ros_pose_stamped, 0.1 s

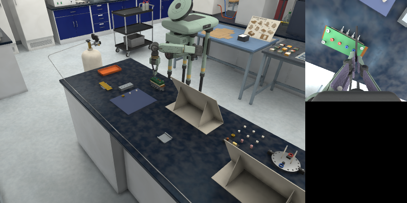R 539 102 120, 0 0 -100, 45 -90 0, 4. Base. Camera 1719 1460 1027, -54 -63 -56, -76 65 0
pose: {position: {x: 0.5395, y: 0.1025, z: 0.1198}, orientation: {x: 0.974, y: 0.229, z: 0.000, w: 0.000}}
gripper: {position: 0.0040}
base: {forward: 0.0000, left: 0.0000, turn_left: 0.000}

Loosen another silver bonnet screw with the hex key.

pose: {position: {x: 0.5383, y: 0.1034, z: 0.1198}, orientation: {x: 0.949, y: 0.317, z: 0.000, w: 0.000}}
gripper: {position: 0.0000}
base: {forward: 0.0000, left: -0.0001, turn_left: 0.000}
